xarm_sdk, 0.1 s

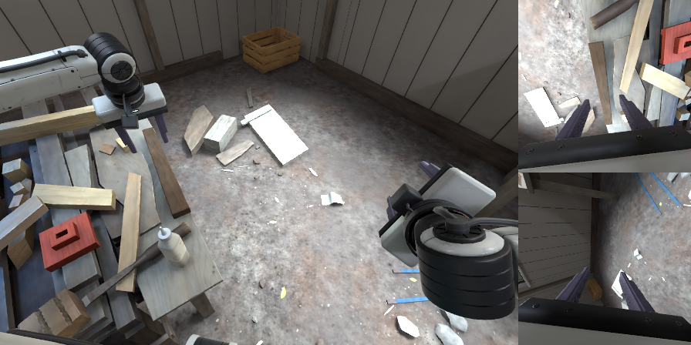R 461 -207 694, 81 -24 -53, -41 42 -81, 70. L 571 378 611, 23 19 -95, -63 77 1, 70. Base. Head 10 49. Camera 147 13 1046, 64 11 -76, 17 -99 0
right.set_servo_cartesian([461.3, -206.6, 694.0, -123.4, 14.0, -115.8])
right.set_gripper_position(467)
left.set_servo_cartesian([570.8, 377.7, 611.3, 179.7, 17.5, -140.7])
left.set_gripper_position(463)
base.move(0.0, 0.0, 0.0)
head.move(9.9, 49.1)

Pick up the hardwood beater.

right.set_servo_cartesian([473.8, -193.7, 687.0, -117.4, 11.2, -109.0])
left.set_servo_cartesian([600.9, 401.6, 574.1, 179.9, 18.0, -140.7])
head.move(9.9, 49.3)
